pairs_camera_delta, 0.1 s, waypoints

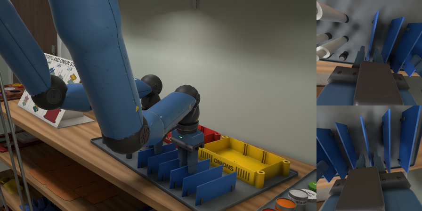R 92 187 1078, 6 93 35, 63 24 -74, 28. L -12 147 1200, 6 94 35, 63 24 -74, 28. Base. Camera 527, 6 -96 -27

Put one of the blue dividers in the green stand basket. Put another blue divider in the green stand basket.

R: position x=+1 y=+0 z=+0 rotation rx=-0.1 ry=-0.5 rz=+0.1 grip=-28 | L: position x=+0 y=+1 z=+0 rotation rx=-0.3 ry=-0.5 rz=+0.0 grip=-28 | base forward=+0 left=+0 turn_left=+0.0
